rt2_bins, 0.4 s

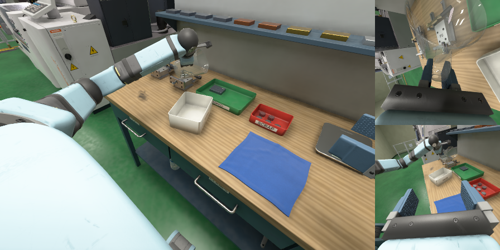R 472 -43 1180, 25 97 -7, 97 -25 -3, 94. L 669 555 1102, 47 55 -69, -40 -57 -72, 22. Camera 129 55 1386, 54 48 -69, 66 -75 0

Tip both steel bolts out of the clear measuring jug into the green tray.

0 128 128 128 128 128 128 0 163 95 118 148 164 89 255
